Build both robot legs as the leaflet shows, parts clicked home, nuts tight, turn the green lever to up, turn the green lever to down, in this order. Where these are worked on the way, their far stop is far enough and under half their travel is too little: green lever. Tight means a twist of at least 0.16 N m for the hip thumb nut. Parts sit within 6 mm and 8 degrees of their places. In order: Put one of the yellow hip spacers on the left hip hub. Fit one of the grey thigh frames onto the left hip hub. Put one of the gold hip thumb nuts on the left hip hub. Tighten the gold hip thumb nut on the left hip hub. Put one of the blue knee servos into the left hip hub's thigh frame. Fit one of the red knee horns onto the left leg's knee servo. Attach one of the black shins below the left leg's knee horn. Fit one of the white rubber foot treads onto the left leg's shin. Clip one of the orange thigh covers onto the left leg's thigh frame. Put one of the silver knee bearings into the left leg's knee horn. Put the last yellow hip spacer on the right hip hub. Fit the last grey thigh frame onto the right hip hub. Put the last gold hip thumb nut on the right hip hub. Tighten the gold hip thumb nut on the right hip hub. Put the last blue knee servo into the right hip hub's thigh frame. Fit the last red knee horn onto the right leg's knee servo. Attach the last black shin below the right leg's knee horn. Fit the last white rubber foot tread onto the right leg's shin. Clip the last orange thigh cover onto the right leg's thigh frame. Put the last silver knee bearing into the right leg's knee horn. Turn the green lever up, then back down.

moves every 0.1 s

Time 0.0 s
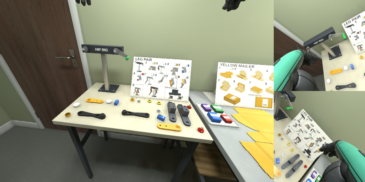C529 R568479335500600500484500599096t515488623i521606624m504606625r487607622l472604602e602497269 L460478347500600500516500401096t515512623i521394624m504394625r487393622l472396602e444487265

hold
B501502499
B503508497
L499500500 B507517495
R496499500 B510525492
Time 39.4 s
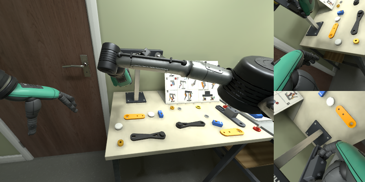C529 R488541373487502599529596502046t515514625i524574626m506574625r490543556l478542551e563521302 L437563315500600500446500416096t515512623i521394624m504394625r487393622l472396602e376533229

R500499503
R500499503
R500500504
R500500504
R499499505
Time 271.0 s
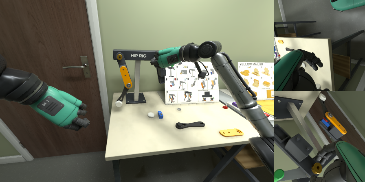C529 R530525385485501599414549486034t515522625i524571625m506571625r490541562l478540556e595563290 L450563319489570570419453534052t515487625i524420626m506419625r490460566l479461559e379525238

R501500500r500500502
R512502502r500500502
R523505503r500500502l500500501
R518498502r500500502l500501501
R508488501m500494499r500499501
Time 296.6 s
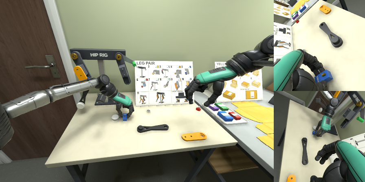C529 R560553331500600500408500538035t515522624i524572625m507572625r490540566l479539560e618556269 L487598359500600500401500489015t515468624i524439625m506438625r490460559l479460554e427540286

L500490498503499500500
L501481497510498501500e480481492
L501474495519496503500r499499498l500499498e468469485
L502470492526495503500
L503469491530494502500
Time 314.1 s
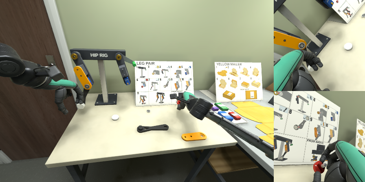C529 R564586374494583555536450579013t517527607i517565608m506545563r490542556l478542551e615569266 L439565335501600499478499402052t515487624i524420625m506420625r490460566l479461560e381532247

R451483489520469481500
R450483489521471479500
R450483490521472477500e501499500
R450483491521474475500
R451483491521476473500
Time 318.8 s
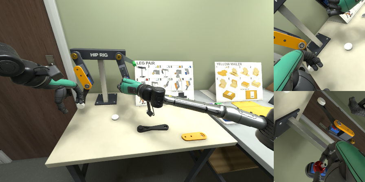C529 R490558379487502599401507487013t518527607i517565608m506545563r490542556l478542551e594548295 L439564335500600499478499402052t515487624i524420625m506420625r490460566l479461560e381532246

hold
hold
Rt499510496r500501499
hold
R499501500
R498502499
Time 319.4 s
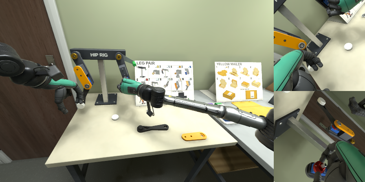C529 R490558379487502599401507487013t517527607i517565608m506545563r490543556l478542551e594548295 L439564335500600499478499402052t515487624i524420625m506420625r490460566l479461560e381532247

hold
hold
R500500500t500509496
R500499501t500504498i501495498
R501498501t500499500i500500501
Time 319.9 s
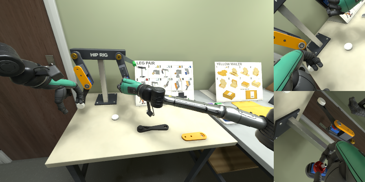C529 R490558379487502599401507487013t516527607i517565608m506545563r490543556l478542551e594548295 L439564335500600499478499402052t515487624i524420625m506420625r490460566l479461560e381532247

R502498500i500501500
R502499498t500498500i500502500
R503499495t500497500i500502499
R502499493t499496500i499503499
R501499494i499506499m500499505r500498504l500498504
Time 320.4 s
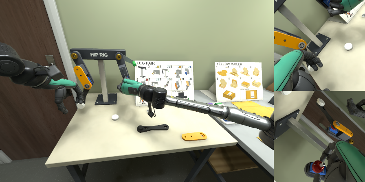C529 R491558377487502599401507487019t516523607i517569608m506545563r490543556l478542551e596548294 L439564335500600499478499402052t515487624i524420625m506420625r490460566l479461560e381532246

Rt500498499m500500506l500499503
R500500499i500502500m500500506r500498507l501498506
Rm500500506r500500504l501500503
Rm500499505r500500502l500500503
R500499499500500501500t501503500i500497500r500500504l500499503
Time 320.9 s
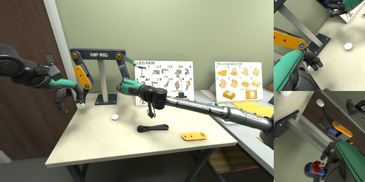C529 R491558377487502599401506487022t516521606i517572608m506543573r490541563l478540557e596548294 L439564335500600499478499402052t515487624i524420625m506420625r490460566l479461560e381532246

R500499499500500506500t501508500i501492500m500500502
R500500500499500511500t501511500i501488500
R500501500498500513500t501509500i502489500
R500500500499500513500t500506500i500495500
R500500499499500513500t500504500i500496500
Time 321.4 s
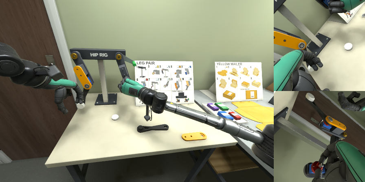C529 R491558377487502599402486487003t517534606i518560608m506543574r490541566l478539560e595559291 L439564335500600499478499402052t515487624i524420625m506420625r490460566l479461560e381532246

R500500499499500513500t500498500i500498499
R500499499499500513500t500497498i501494497m500500498r500500498l501501499
R500500499499500513500t500501500i500499500m500501500r500499500l501500500
R500500500499500513500m500500501
R500500500499500512500t500503501m500500501r500500501
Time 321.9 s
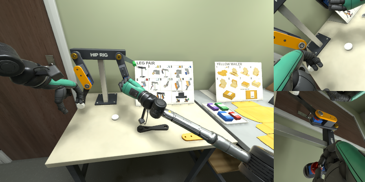C529 R491558376486501599408462488001t517535606i518558608m506544574r490540566l479539559e591576287 L439564335500600499478499402052t515487624i524420625m506420625r490460566l479461560e381532246

R500500501499500507500t500501499i500498499
R500500502t500505497i501494497m500500497r500501498l500501498
R500500504t501508495i502489494r500500497l500500497
R499500505t501507496i502491495m500500497r500500497l501500497
R499500507t501506498i502492497m500500497r500500497l501500497
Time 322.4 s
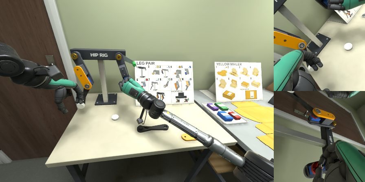C529 R491557378486501599410458488000t518535605i519556607m506543571r490540563l479539557e588580286 L439564335500600499478500402052t515487624i524420625m506420625r490460566l479461560e381532247

R500501509t501505498i501493497m500500497r500500497
R500501511t500505499i500494498m500500497r500500497l500500498
R500501511t500504499i500495499m500500497r500500497l500500498
Rm500500497l500500498
Rm500500497r500501497l500501498
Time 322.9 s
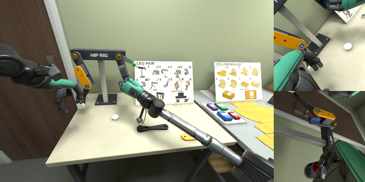C529 R490558379485501599410458487000t517535605i519555606m506544566r490540559l479539553e587580287 L439564335500600500478500402052t515487624i524420625m506420625r490460566l479461560e381532247

Rm500500497
Rm500501498l500501499
Rt500503499i500497499
R501500507500501500500t500501500i500499500m500500501
R501500504t500499500i500501500r500500501l500499501
R501499501500500500500t500498500i500501500
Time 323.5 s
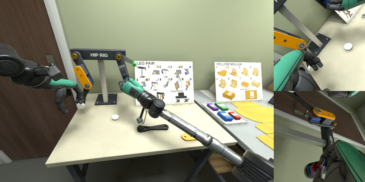C529 R490557379485501599410458487000t517535605i519556606m506544564r491541557l479540552e588580286 L439564335500600499478500402052t515487624i524420625m506420625r490460566l479461560e381532247

R500499497t500497501i500502501
R500499494t500497501i500503501
R501499490t500494500i499507500m500500502r500500501l500500501
R503499479t499490501i498512500m500499505r500498503l501499502e513498493
R505499469t499488502i498515501m500500506r500498503l501500505e519498489
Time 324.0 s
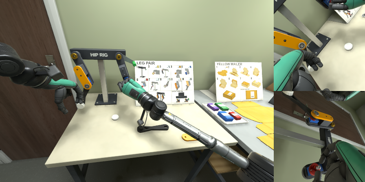C529 R491557373485501599410458487012t517527606i518564607m506543567r491540559l478539554e591580284 L439564335501600499478499402052t515487624i524420625m506420625r490460566l479461560e381532246

R506499462m500500506r500500505e521499486
R506500461t500496500m500500504e519499485
R504499473t500499499m500500503r499501503l500500502e513499489
R502499486e506500495
Rr500500502l500500501e502500498
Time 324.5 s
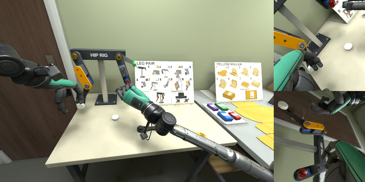C529 R494557358485501599410458487025t517519606i517575608m506543574r490540565l479539559e599579278 L439564335500600499478499402052t515487624i524420625m506420625r490460566l479461560e381532247

Rl500500501
Rr500500501
R500500499
hold
Rt500498504i499504506m500500505
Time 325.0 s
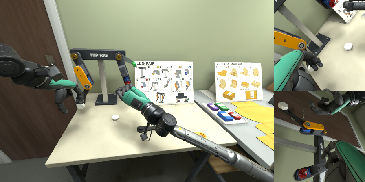C529 R494557357485501599410458487025t516519606i517575608m506543574r490540566l479539560e599579278 L439565335500600499478499402052t515487624i524420625m506420625r490460566l479461560e381532247

Rt502491513i501513514m499505523
Rt501480517i503524516m498528544
Rt498473512i506524509m498552543
Rt498480504i506515502m498551526
Rt498490499i504506499m503536506
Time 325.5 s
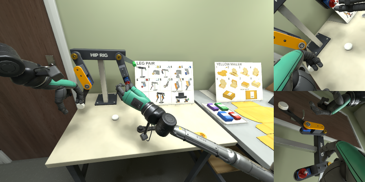C529 R494557357485501599410458487090t516492624i522604625m504589625r490540566l479539560e599579278 L439565335500600499478499402052t515487624i524420625m506420625r490460566l479461560e381532247

Rt499496499i502502500m502517500
hold
Rm501503500
hold
R500499500t500502501i500494501m500497500
R501495502498500502500t500508501i500489501m500491500
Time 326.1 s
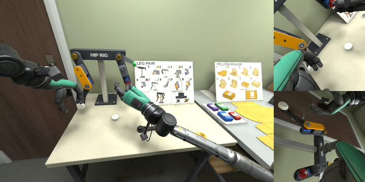C529 R494557357485501599410458487096t515488623i523604625m506606625r490540566l479539560e599579278 L439565335500600499478499402052t515487624i524420625m506420625r490460566l479461560e381532247

R504492505494500504500t500512501i500486500m500488500
R510491506486501507500t500513501i500488500m500488500
R516493505478502511500i500488500m500488500
R521497503473504514500i500487500m500488500
R524501501471506515500t500503498i500495500m500488500
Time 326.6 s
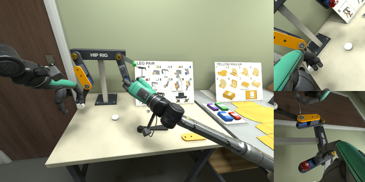C529 R500555360486529595418442505066t515503625i523583625m506586625r490540566l479539560e604571280 L439565335500600499478499402052t515487624i524420625m506420625r490460566l479461560e381532246

R527506500471508514500t500508499i500495500m500495500
R528510498471510513500t500511500m500495500e515482494
R529512497471511512500t500501500i500498500m500499500
R529515496471513511500t500506500i500495500m500494499r500500499l500500499
R529518495471515509500t500503500i500499500m500498500r500501500l501500500
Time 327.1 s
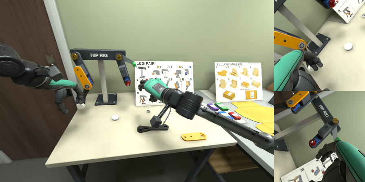C529 R516563358489572569439440553052t515511624i523577625m506578625r490540566l479539560e611563276 L439565335501600499478499402052t515487624i524420625m506420625r490460566l479461560e381532247

R528520494472516507500t500505500r500500501
R528523493472517506500t500505500i500499500m500499500r500500501
R528527491472518504500t500502500i500501500m500501500
R527531489473518502500
R525534488474518501500t500499500
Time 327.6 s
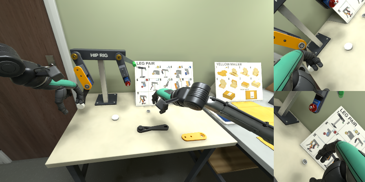C529 R531578351496597526468474591045t515517624i523577625m506577625r490540566l479539560e613561275 L439565335500600499478499402052t515487624i524420625m506420625r490460566l479461560e381532247

R520535487477516499500
R513533486483512498500e499502502
R507525489491507499500
R503515492497502499500
R501506496
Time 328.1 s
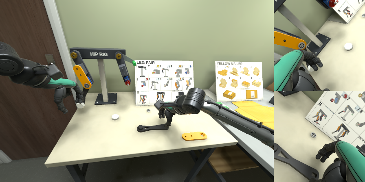C529 R538592344499600501486499599046t515516624i523577625m506577625r490540566l479539560e613561274 L439564335500600499478499402052t515487624i524420625m506420625r490460566l479461560e381532246

hold
R500500500500500500500
hold
R500500500
R503504499
R505509498499501500500
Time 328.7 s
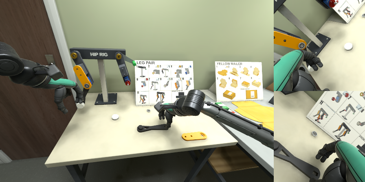C529 R539594343500600500486500599046t515516624i523577625m506577625r490540566l479539560e613561273 L439564335500600499478499402052t515487624i524420625m506420625r490460566l479461560e381532246

R504511498
R502510499
R500506500
hold
hold
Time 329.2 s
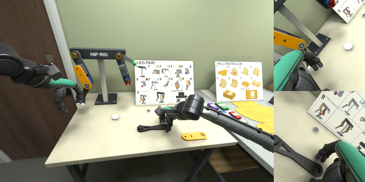C529 R539598343500600499487500599046t515516624i523577625m506577625r490540566l479539560e614562272 L439564335500600499478499402052t515487624i524420625m506420625r490460566l479461560e381532246

hold
R500501500
R500503500
R500505500
R500505500
R500505500
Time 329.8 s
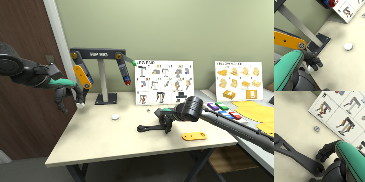C529 R539600343500600500487500599046t515516624i523577625m506577625r490540566l479539560e614563272 L439564335500600499478499402052t515487624i524420625m506420625r490460566l479461560e381532246

R500500500
hold
hold
hold
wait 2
R501500499t500502500i500498500m500499500
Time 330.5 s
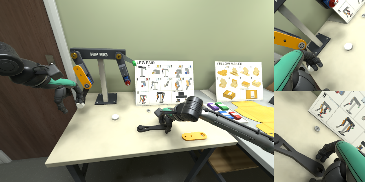C529 R539600343500600499487501599046t515516624i523577625m506577625r490540566l479539560e614563272 L439564335500600499478499402052t515487624i524420625m506420625r490460566l479461560e381532246

Rt500505500i500495500m500495500
R502500500t500505500
Rt500505500i500495500m500495500
Rt500504500i500495500m500495500
Rt500504500i500495500m500495500
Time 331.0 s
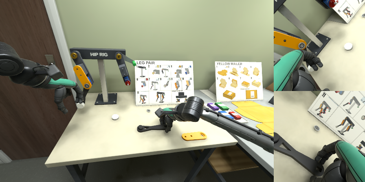C529 R540600343500600499487501599034t515521625i523569625m506570625r490540566l479539560e614562272 L439564335500600499478499402052t515487624i524420625m506420625r490460566l479461560e381532246

Rt500505500i500495500m500495500
R500500500t500505500i500495500m500495500
Rt500505500i500495500m500495500
Rt500505499i500498500m500499500
Rt501517496i499494498m500494498r500500498l500500498
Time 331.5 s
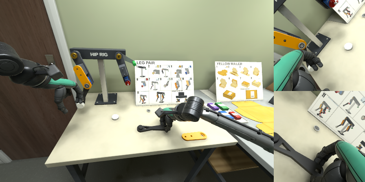C529 R540600343500600499487501599028t515523625i524565626m506566626r490540566l479539560e614562272 L439564335500600499478499402052t515487624i524420625m506420625r490460566l479461560e381532246

Rt502528491i498488496m499489495r500500497
Rt503532488i498485494m499486493r500500497l500500497
Ri498485495r500500497
Rt503532488i498484494m500484493r500500497l501500497
Ri498484495m500484494r500500497
Rr500500497l500500498
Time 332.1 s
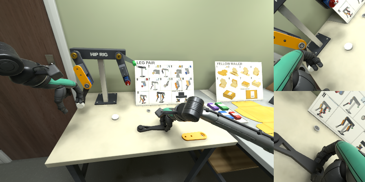C529 R540600343500600499487501599025t515526624i523565625m506566625r490540561l479539555e614562272 L439564335500600499478499402052t515487624i524420625m506420625r490460566l479461560e381532246

Rr500500497l500500498
R498496500502498500500
R496492499505496500500r500501498l500501498
R490486499512492501500
R484480498520487501500
